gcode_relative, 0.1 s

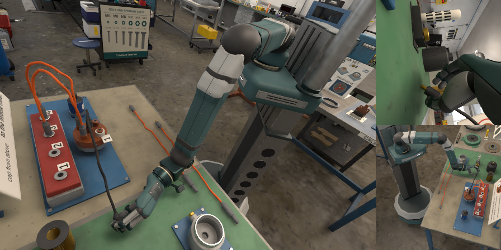R 444 577 852, 68 35 -64, -4 89 45, 29, tips 15 25 124, 21 69 125, 4 69 125. Base. Camera 356 800 1403, -6 -77 -63, -97 -10 21

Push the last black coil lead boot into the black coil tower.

G91 G1 X1.3 Y0.4 Z-0.9 A0.2 B-0.1 C-0.2 S29.2
